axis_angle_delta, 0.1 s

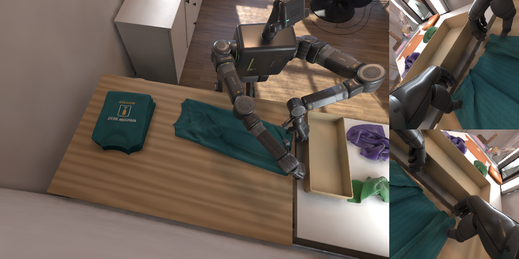R 632 88 33, -1 -7 -100, 14 99 -7, 40, tips 15 19 124, 21 74 125, 4 75 126, -13 75 121, -27 77 110. L 449 157 33, -5 -5 -100, -72 -69 7, 42, tips 15 -18 124, 21 -75 125, 4 -76 125, -13 -76 122, -27 -78 109. Base. Camera 819 -403 1070, -40 2 -92, 7 100 -1

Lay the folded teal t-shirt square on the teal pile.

right position: 0.1 0.0 -1.0; rotation: -0.17 -0.93 -0.32 0.1; gripper: 4.1; thumb: 0.0 -0.1 0.0; index: 0.0 0.0 0.0; middle: 0.0 0.0 0.0; ring: 0.0 0.0 0.0; little: 0.0 0.0 0.0
left position: 0.0 0.0 -1.0; rotation: -0.58 0.81 0.13 0.2; gripper: 4.2; thumb: 0.0 -0.1 0.0; index: 0.0 0.0 0.0; middle: 0.0 0.0 0.0; ring: 0.0 0.0 0.0; little: 0.0 0.0 0.0
base: 0.0 0.0 0.0
